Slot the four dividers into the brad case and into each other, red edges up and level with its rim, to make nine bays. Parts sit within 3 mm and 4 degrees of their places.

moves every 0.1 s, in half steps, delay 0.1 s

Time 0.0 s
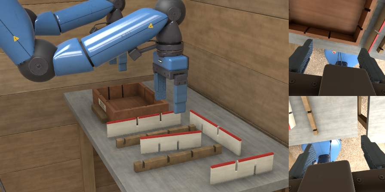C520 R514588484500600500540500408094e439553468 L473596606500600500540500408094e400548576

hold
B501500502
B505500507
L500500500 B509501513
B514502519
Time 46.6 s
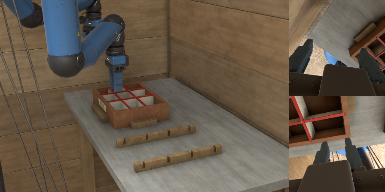C520 R472613589500600500537500407034e444565515 L444596682500600500578500438094e393548621

done
